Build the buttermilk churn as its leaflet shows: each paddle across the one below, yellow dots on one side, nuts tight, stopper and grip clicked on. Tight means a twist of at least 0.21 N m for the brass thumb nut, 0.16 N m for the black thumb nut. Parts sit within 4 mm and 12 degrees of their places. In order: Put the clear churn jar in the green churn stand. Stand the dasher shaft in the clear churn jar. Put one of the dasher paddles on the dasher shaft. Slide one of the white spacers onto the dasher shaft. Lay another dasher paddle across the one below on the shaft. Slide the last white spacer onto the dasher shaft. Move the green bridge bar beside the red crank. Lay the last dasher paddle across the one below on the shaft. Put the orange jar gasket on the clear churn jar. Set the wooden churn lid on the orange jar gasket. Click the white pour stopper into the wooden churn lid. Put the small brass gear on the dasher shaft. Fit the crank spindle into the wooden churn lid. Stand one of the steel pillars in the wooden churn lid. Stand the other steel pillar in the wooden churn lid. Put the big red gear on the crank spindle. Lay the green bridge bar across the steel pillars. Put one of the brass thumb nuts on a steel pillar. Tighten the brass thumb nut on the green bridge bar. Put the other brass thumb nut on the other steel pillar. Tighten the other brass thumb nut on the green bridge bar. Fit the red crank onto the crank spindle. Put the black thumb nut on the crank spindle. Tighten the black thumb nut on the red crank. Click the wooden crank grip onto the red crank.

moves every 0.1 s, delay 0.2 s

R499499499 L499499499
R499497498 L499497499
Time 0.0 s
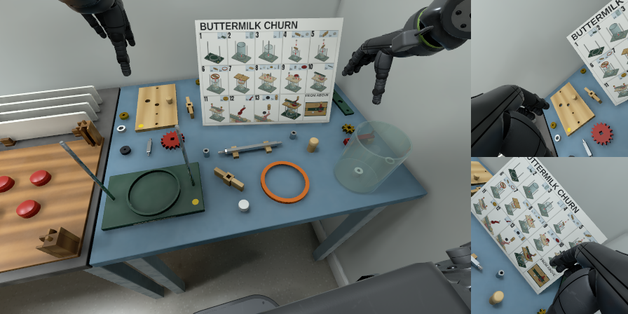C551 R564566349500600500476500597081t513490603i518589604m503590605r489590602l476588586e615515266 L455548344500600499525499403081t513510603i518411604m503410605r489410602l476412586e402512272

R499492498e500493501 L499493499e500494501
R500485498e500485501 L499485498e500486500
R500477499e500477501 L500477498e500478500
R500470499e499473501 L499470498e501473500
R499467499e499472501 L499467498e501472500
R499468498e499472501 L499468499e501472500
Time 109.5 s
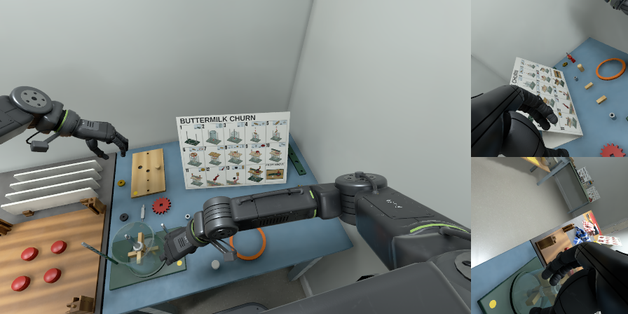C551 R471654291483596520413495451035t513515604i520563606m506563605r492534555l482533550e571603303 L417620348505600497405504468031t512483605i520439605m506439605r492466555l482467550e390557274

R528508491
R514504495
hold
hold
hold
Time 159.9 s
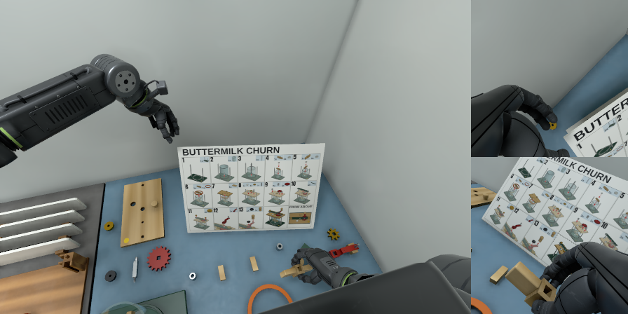C551 R541658283464593500475490596017t514523604i520554605m505553605r491536547l482535543e588592196 L453611355528588461497461408033t513484604i520438605m505439606r492466555l482468550e400561284

L461526495500500500500
L476516497
hold
hold
Rt499513496
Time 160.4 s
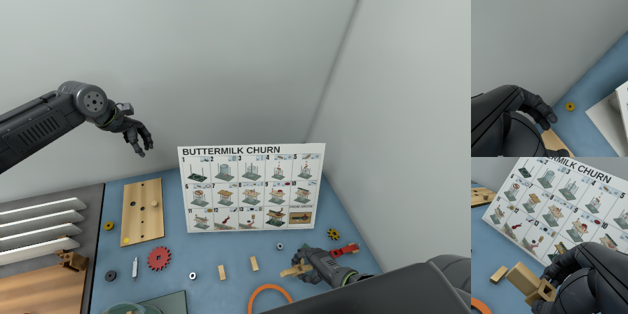C551 R541657283464593500475490596017t514523604i520554605m505553605r491536547l482535543e588592196 L436622353528588461497460408033t513484604i520438605m505439606r492466555l482468550e396565279

hold
hold
hold
hold
L502499499
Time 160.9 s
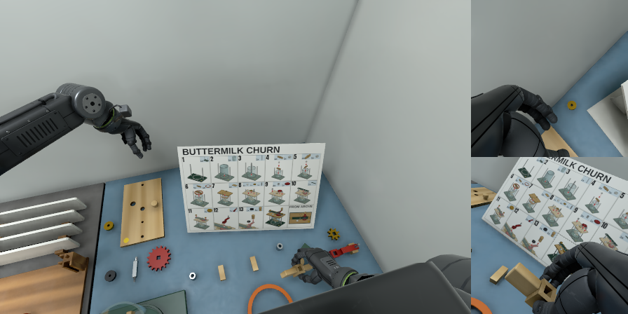C551 R541657283464593500475490596017t512523604i520553605m505553605r491536547l482535543e588592196 L435622353528588461497461408033t513484604i520438605m505439606r492466555l482468550e395565279

hold
hold
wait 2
B498500500
B490500500
B480500500
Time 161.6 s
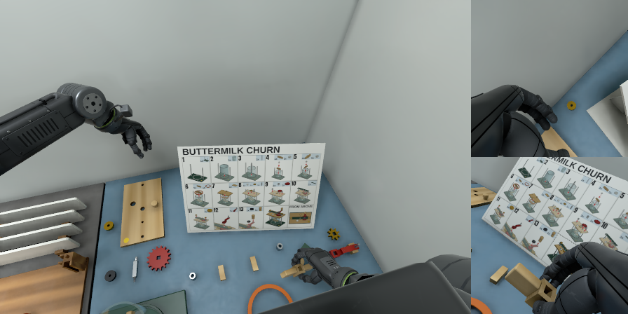C551 R541657283464593500475490596017t512523604i520553605m505553605r491536547l482535543e588592196 L435622353528588461497461408033t513484604i520438605m505439606r492466555l482468550e396565279

B468500500
B458500500
Rt501512497m500493497 B449500500
B442500500
B436500500
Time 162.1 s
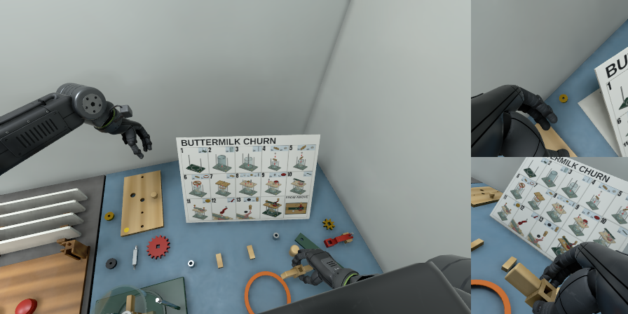C552 R542657282464593500475490596017t512523604i520553605m505553605r491536547l482535543e589591192 L436622352528588461497460408033t513484604i520438605m505439606r492466555l482468550e396565275

B431499500
B429499500
L501499498 B428500500
B429500499
B432500499
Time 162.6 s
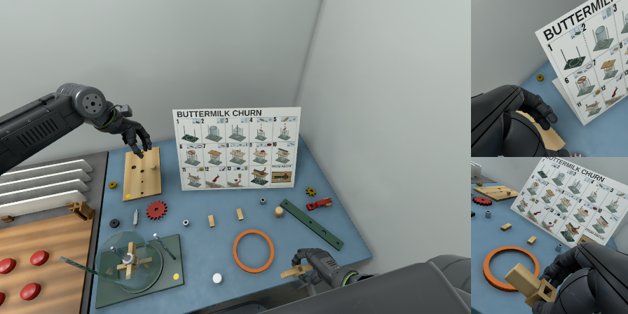C551 R541657283464593500475490596018t513523604i520553605m505553605r491536547l482535543e588592192 L435622353528588461497461408033t513484604i520438605m505439606r492466555l482468550e396565275

B437500500
B444500500
B452500500
B461500500
B471500500
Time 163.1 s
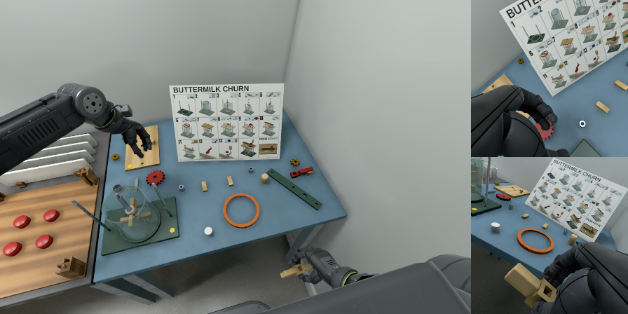C551 R541657284464593501475490596018t513523604i520553605m505553605r491536547l482535543e588592195 L435622354528588462497461408033t513484604i520438605m505439606r492466555l482468550e396565278

B482499500
B492501500
Rt502513496 B498507500
B501518499
B501530499
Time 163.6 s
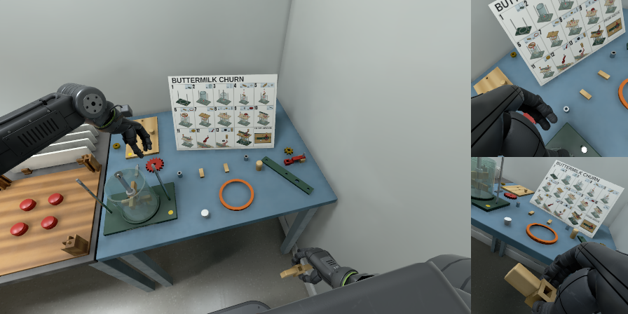C551 R541657284464593501475490596018t513523604i520553605m505553605r491536547l482535543e586592197 L435622354528588462497461408033t513484604i520438605m505439606r492466555l482468550e394565280

B500542500
B500552500
B500559500
B500563500
B500564500
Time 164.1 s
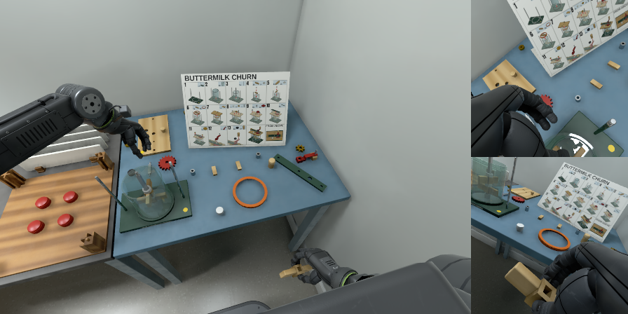C551 R541657283464593500475490596017t513523604i520553605m505553605r491536547l482535543e583592195 L435622353528588461497461408033t513484604i520438605m505439606r492466555l482468550e391565278

B500563499
B500559499
B500553500
B500544500
B500533500
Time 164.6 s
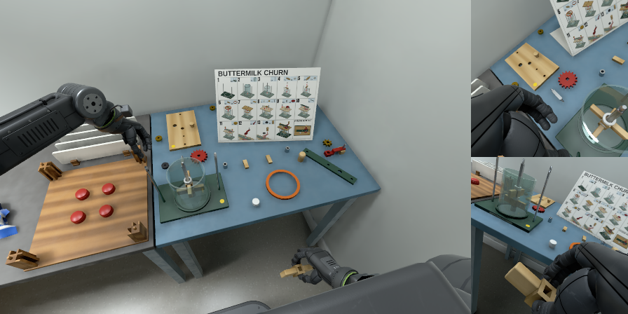C551 R542657283464593500475490596017t513523604i520553605m505553605r491536547l482535543e588592196 L436622353528588461497460408033t513484604i520438605m505439606r492466555l482468550e396565279

B500521500
hold
hold
hold
Rt500513496
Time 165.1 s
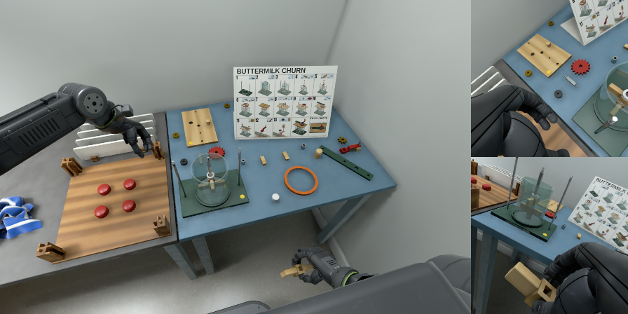C551 R542657283464593500475490596017t514523604i520553605m505553605r491536547l482535543e589592197 L436622353528588461497461408033t513484604i520438605m505439606r492466555l482468550e397565280

hold
hold
hold
hold
hold
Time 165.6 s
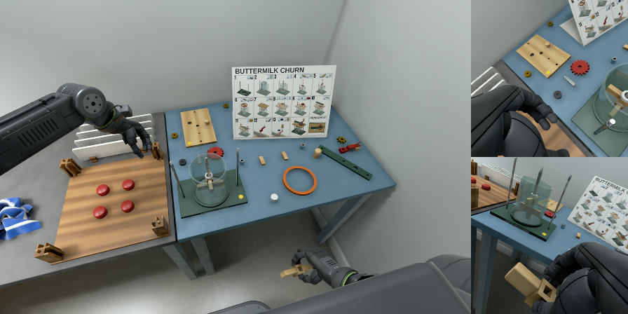C551 R542657283464593500475490596017t513523604i520553605m505553605r491536547l482535543e588592196 L436622353528588461497461408033t513484604i520438605m505439606r492466555l482468550e396565279

R496491519501500498500
R491483539501501496500
R487475556502501494500
R486474561501502494500
R484472561502502494500
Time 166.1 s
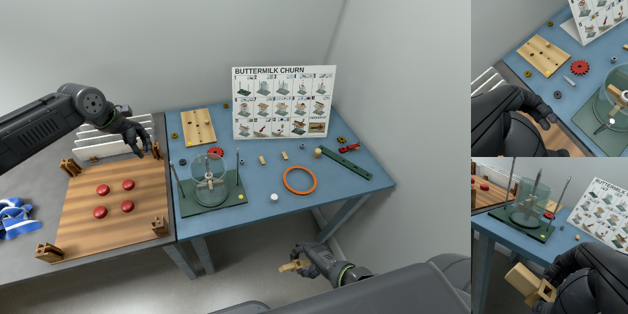C551 R540655288465594501475490596017t513523604i520553605m505553605r491536547l482535543e585597198 L435622353528588461497461408033t513484604i520438605m505439606r492466555l482468550e395565279

R482472559502501494500
R478471557502501494500e484541570
R473471555502501493500e487534577
R469470552502502493500e481528578
R465470549502502493500e474522577
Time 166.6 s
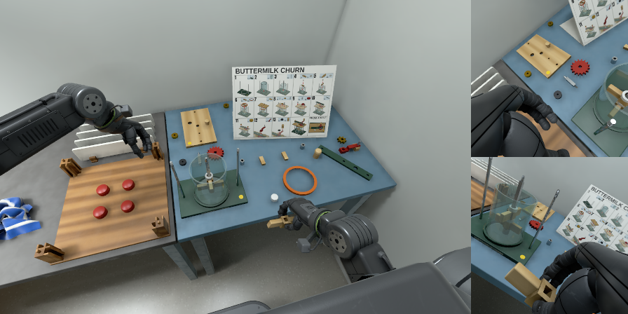C551 R532643316475597503476490597017t513523604i520553605m505553605r491536547l482535543e575621227 L436622353528588461497461408033t513484604i520438605m505439606r492466555l482468550e395565279

R464472542502501494500e479513573
R462473536503500495500e517493586
R462475530503500496500e557462610
R463478526502500496500e571429631
R467482524501501496500e553408631
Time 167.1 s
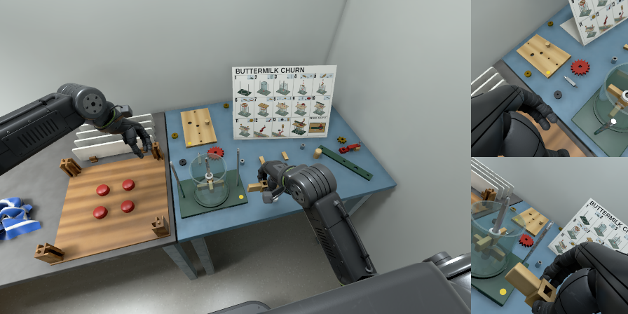C551 R519633334483598506476490597017t513523604i520553605m505553605r491536547l482535543e571626253 L436622353528588461497461408033t513484604i520438605m505439606r492466555l482468550e396565278

R468483522500502496500e521400616
R465482520500502496500e492403597
R460479519500502495500e470411579
R453477519500502495500e453421564
R448476519500501494500e442431550
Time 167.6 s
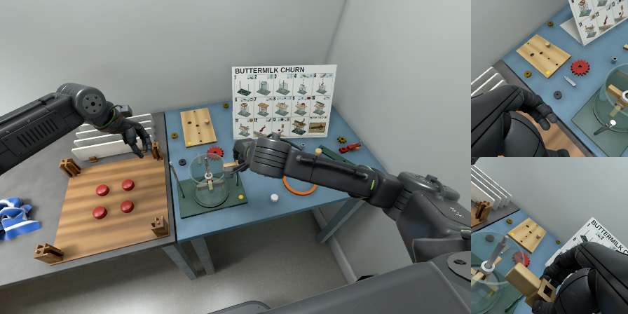C552 R501624345491599510477489597017t513523604i520553605m505553605r491536547l482535543e584586309 L436622352528588461497460408033t513484604i520438605m505439606r492466555l482468550e395565278

R449480518501501495500e439444536
R456489515501501496500e446458523
R471504509501500497500e460472513
R486515504e476486506
R496515500e490495502
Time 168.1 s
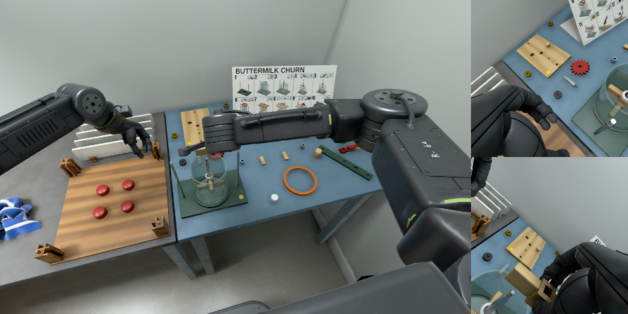C552 R482617353499599510478490597017t513523604i520553605m505553605r491536547l482535543e562564324 L436622352528588461497460408033t513484604i520438605m505439606r492466555l482468550e396565278

R500509499e495498501
Re499501500
hold
hold
hold
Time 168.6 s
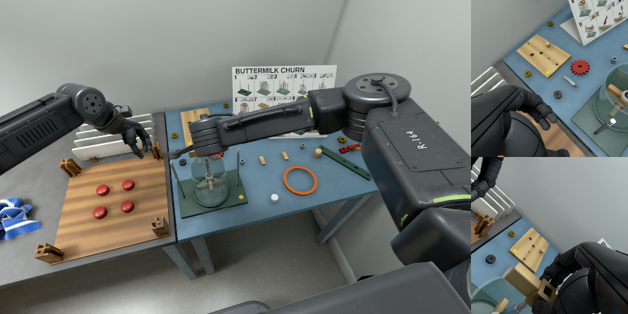C552 R479621354500599511478490597017t513523604i520553605m505553605r491536547l482535543e559562325 L436622352528588461497461408033t513484604i520438605m505439606r492466555l482468550e395565278

R501504498500499501500e500499500
R502508498501499502500e501499500
R502510498501498502500e501498500
R501510498e498496501
R501507499
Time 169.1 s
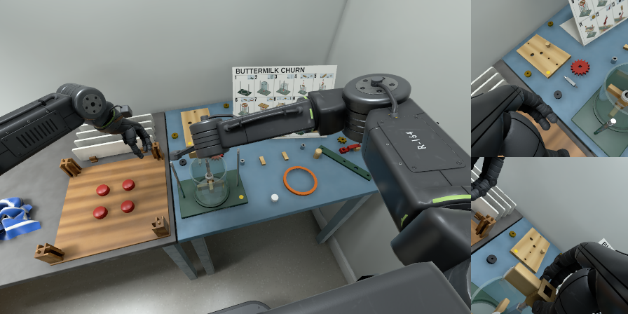C552 R479623354498599511477489597017t513523604i520553605m505553605r491536547l482535543e560562325 L436622352528588461497461408033t513484604i520438605m505439606r492466555l482468550e395565278

R500506499
R501506499
R500508498
R501510498
R501511499
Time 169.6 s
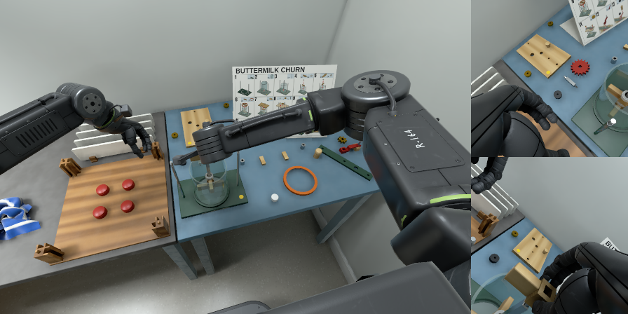C552 R479626354498599511476488596017t513523604i520553605m505553605r491536547l482535543e559561325 L436622352528588461497461408033t513484604i520438605m505439606r492466555l482468550e395565278

R501511499
R501510499
R500507499
hold
hold
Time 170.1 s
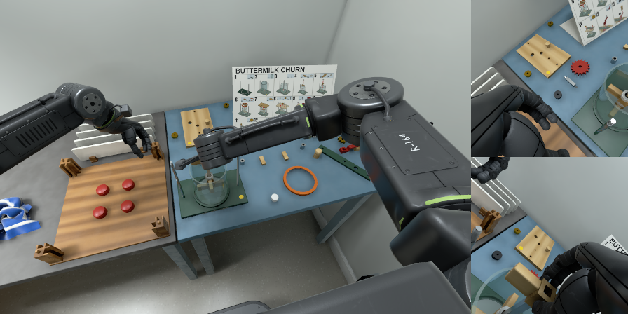C552 R479631353498599511476488596017t513523604i520553605m505553605r491536547l482535543e558565325 L436622352528588461497461408033t513484604i520438605m505439606r492466555l482468550e395565278

hold
hold
R501499499
hold
R502498499
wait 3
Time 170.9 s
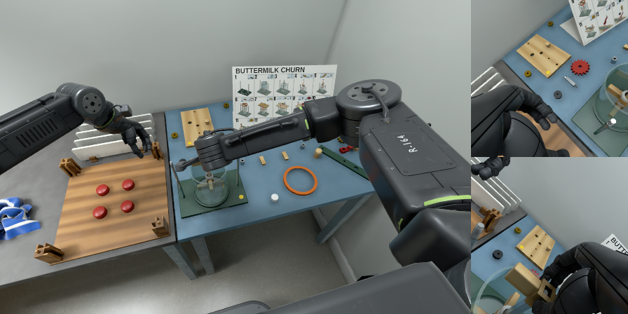C552 R479632353498599511476488596017t513523604i520553605m505553605r491536547l482535543e558565325 L436622352528588461497461408033t513484604i520438605m505439606r492466555l482468550e395565278

R500505499500499500500
R500511499
R500516499500498500500
R500516500
R500514500
R500511499t500509498i499496499m500495498
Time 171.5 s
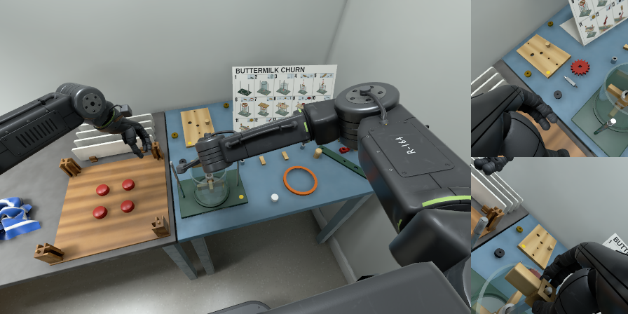C552 R479635354498599511475489596017t513523604i520553605m505553605r491536547l482535543e558568324 L436622352528588461497461408033t513484604i520438605m505439606r492466555l482468550e395565278

Rt500503499i500499499m500498499
Rt500499500i500501500m500501500
Rt500499500i500501500m500501500
Rt500499500i500502500m500502500
Rt500498500i500503500m500502500
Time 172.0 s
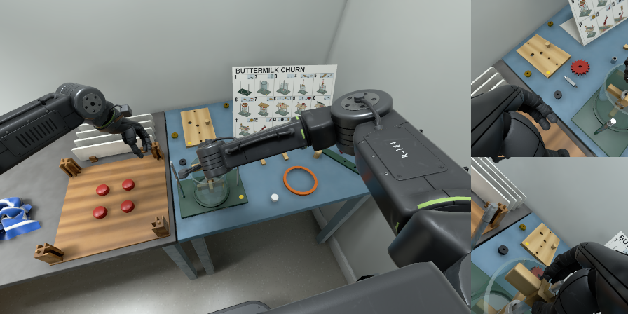C552 R479639354498599511474489596020t513521604i520554605m505554605r491536547l482535543e557569324 L436622352528588461497461408033t513484604i520438605m505439606r492466555l482468550e395565278

Rt500495500i500506500m500506500r500499501l500500501
Rt500496500
Rt500498500r500498505l501498504
Rm500502500r500499504l501497504
Rl501498505
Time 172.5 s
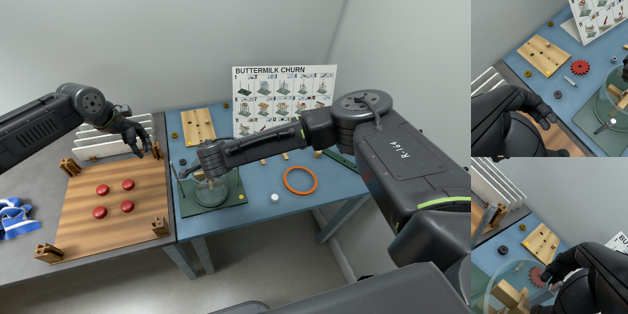C552 R479639354498599511474489596030t513517604i520560605m505560605r491535548l481535544e557569324 L436622352528588461497461408033t513484604i520438605m505439606r492466555l482468550e395565278

R501489499r500500502e500490502
R501471499
R506456501500501500500t500501500m500499500r500500503l500500502
R515452504499502500500t500506500i500498500m500497500r500500502l500500501
R531461508498505500500t500501500m500498500r500500502e528475499
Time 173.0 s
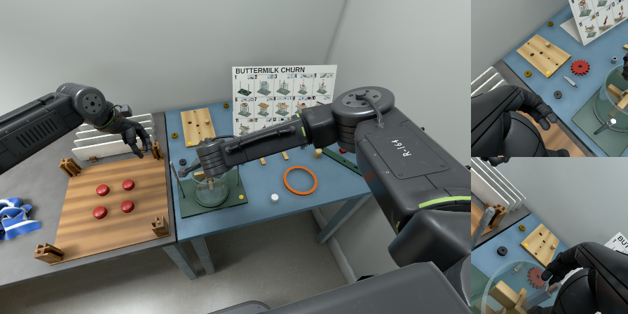C552 R479634354497599511474488596031t513517604i520561605m505561605r491534553l482533549e559565325 L436622352528588461497460408033t513484604i520438605m505439606r492466555l482468550e395565278

R547476514497509500500t500502500i500499500e538481495
R560490518496511500500t500507499i500496500m500496499r500500499l500501499e546489490
R566497520495512500500t500501500i500499500m500499500r500500501l501500500e549493486
R568499520495513500500t500505499i500497499m500497499r500500499l500500499e546495484
R568499520496513500500t500496501i500502500m500502501r500500501l500500501e544494482
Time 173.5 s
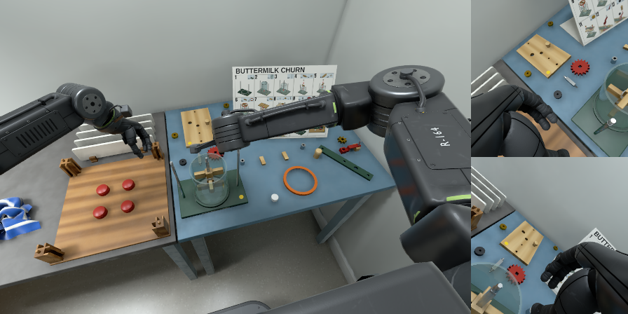C552 R495622359498600508484492598022t513523604i520558605m505557605r491534554l482533549e575558322 L436622352528588461497461408033t513484604i520438605m505439606r492466555l482468550e395565278

R568500519496513500500e540495481
R567501520496513500500i500502501e537496480
R566507519495513500500m500501500e532497481
R564515519495513500500
R559527517496511499500
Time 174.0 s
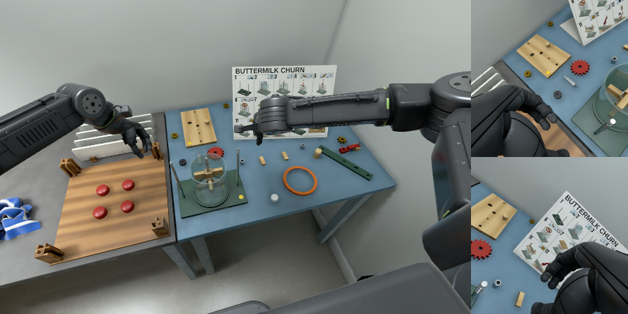C552 R523623367498600502503498600026t513520605i520559605m505558606r492534555l482533550e592556314 L436622352528588461497461408033t513484604i520438605m505439606r492466555l482468550e395565278

R553538515497510499500
R546548513498508499500
R541554512498508500500
R537557510498507500500e493522501
R535558510498507500500e489524503
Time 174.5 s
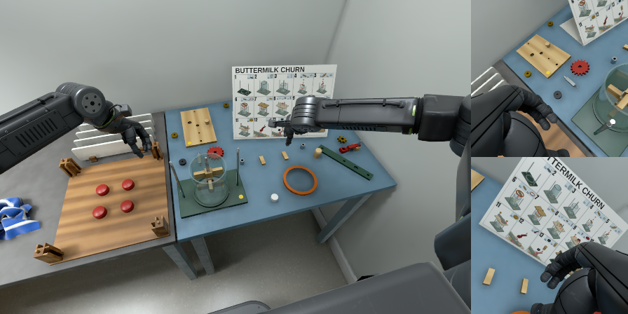C552 R546636374498600496518504598026t513520605i520559606m506559605r492534555l482533550e598561309 L436622352528588461497461408033t513484604i520438605m505439606r492466555l482468550e395565278

R534558509498506500500e486524504
R534558509499506500500e483528505
R532554508499506500500e481528505
R527546507499505500500
R519533505500504499500
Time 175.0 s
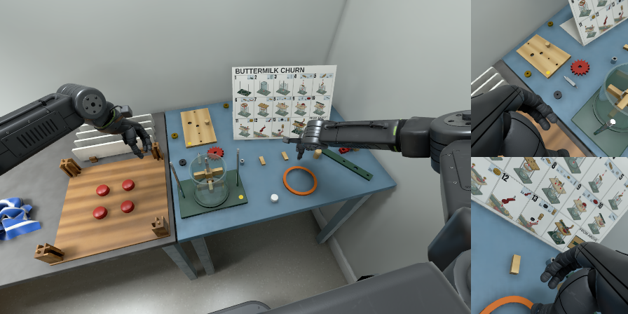C552 R560659378497600492526508596026t513520605i520559606m506559605r492534555l482533550e594569310 L436622352528588461497461408033t513484604i520438605m505439606r492466555l482468550e395565278

R510518503
hold
hold
R499499498500500500500
hold
